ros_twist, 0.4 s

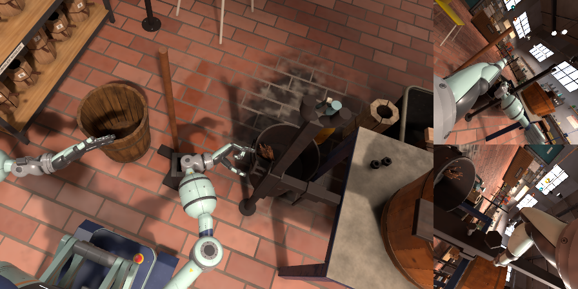R 718 -388 653, -2 -100 -2, 100 -2 3, 58, tips 15 -3 124, 15 97 125, 6 44 74, -10 40 66. L 468 47 800, -10 -100 0, -99 10 3, 28, tips 55 -104 75, 26 -140 101, 5 -154 102, -18 -145 97. Camera 291 -354 1719, 39 8 -92, 36 -93 7

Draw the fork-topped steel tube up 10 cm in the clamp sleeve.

right_twist: {linear: {x: -0.014, y: 0.016, z: 0.133}, angular: {x: 0.46, y: -0.48, z: 0.07}}
right_gripper: {position: 0.058}
right_thumb: {thumb_x: 0.000, thumb_y: 0.000, thumb_z: 0.000}
right_index: {index_x: 0.000, index_y: 0.000, index_z: 0.000}
right_middle: {middle_x: 0.000, middle_y: 0.000, middle_z: 0.000}
right_ring: {ring_x: 0.000, ring_y: 0.000, ring_z: 0.000}
left_twist: {linear: {x: 0.000, y: 0.000, z: 0.000}, angular: {x: 0.00, y: 0.00, z: 0.00}}
left_gripper: {position: 0.029}
left_thumb: {thumb_x: 0.000, thumb_y: 0.000, thumb_z: 0.000}
left_index: {index_x: 0.000, index_y: 0.000, index_z: 0.000}
left_middle: {middle_x: 0.000, middle_y: 0.000, middle_z: 0.000}
left_ring: {ring_x: 0.000, ring_y: 0.000, ring_z: 0.000}
